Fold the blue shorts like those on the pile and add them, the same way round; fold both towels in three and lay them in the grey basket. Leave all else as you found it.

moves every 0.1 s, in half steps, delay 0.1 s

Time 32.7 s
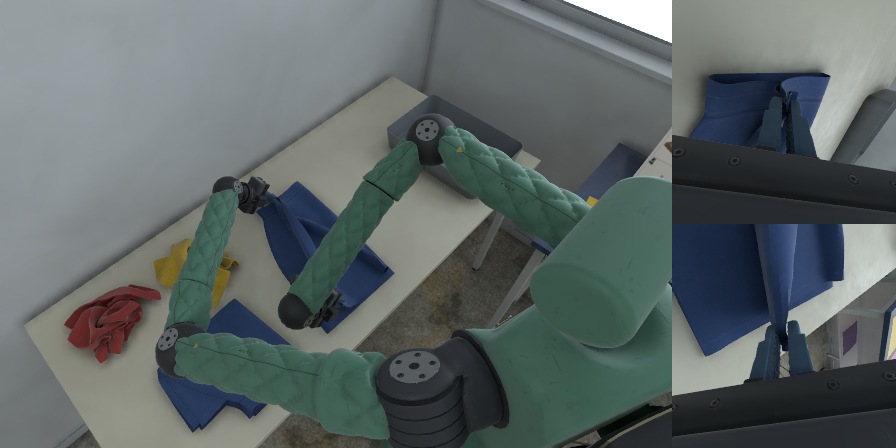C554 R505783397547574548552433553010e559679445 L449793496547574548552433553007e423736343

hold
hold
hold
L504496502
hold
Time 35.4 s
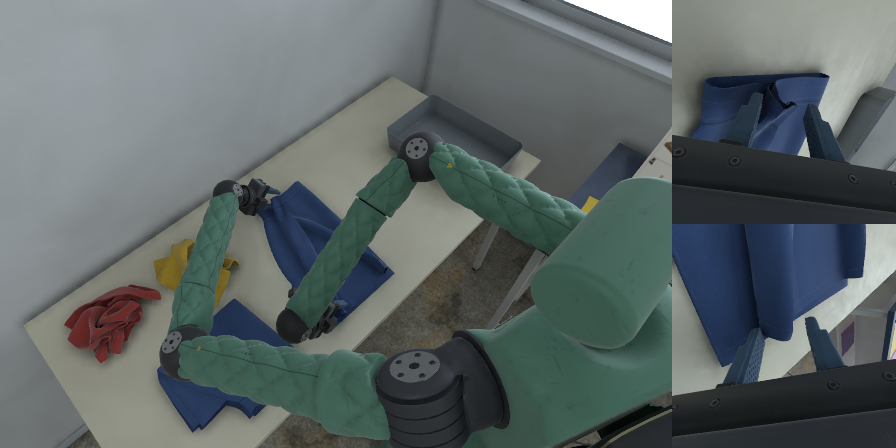C554 R505793396550571551550429550045e555687440 L450793497550571550549429551045e424738343

R509488506 L508486504500500500500
L507490502
R503494500
R502496499
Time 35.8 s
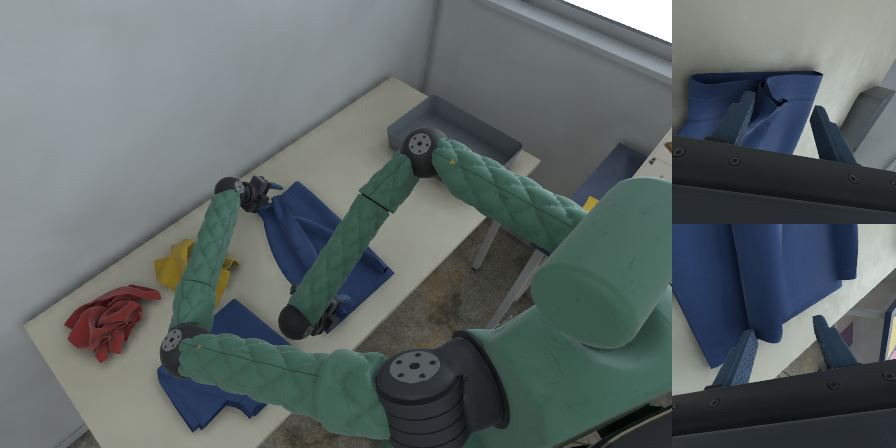C554 R506791397550571551550429550060e556685442 L451791498550571550550429550060e424738344

hold
hold
R499492496e491496492 L499490496
R496482491e490496490 L495482494
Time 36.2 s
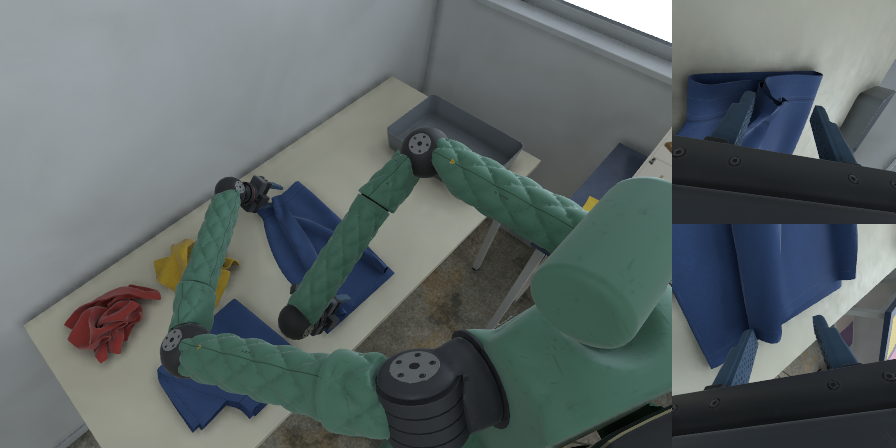C554 R506791397550571550550429550060e556685442 L451791498550571550550429550060e424738344

R492472486e491494492 L490470487
R488464484 L487460482
R486458481 L484456479
R483456480 L484454482
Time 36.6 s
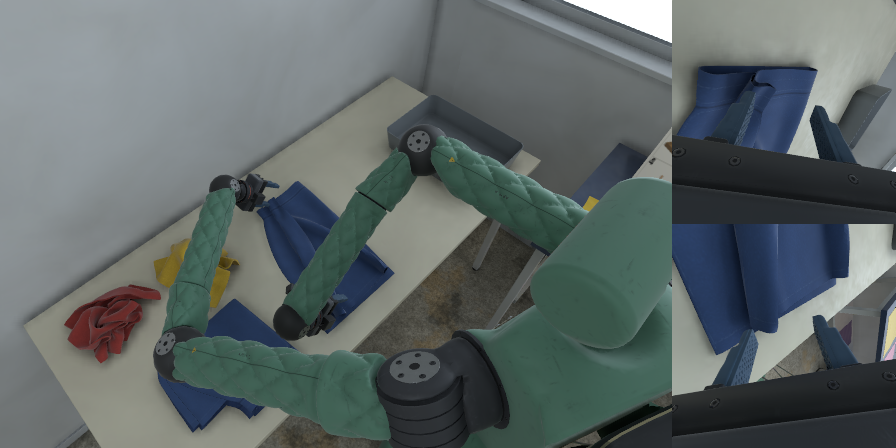C554 R503785394550571551550429550060e555682440 L448785495549571551550429550060e422736341

R484458479 L486458481e492482496
R486458481 L487458480
R486458481 L483456480
R486460481e491504494 L484456482
